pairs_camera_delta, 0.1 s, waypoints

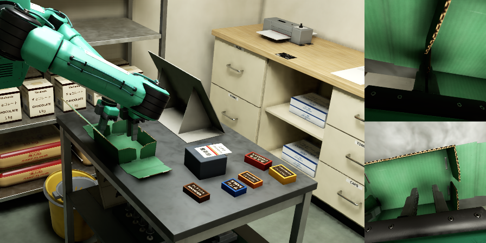R -189 52 1879, -6 90 43, 53 39 -75, 28. L -327 44 1987, -32 92 24, 54 38 -75, 2. Base. Camera 1763, 6 -91 -42

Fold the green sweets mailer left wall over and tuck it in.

R: position x=+19 y=-16 z=-38 rotation rx=-0.3 ry=+0.0 rz=+0.0 grip=-28 | L: position x=-1 y=+2 z=+0 rotation rx=+0.3 ry=+0.3 rz=-0.9 grip=-2 | base forward=+0 left=+0 turn_left=-0.1
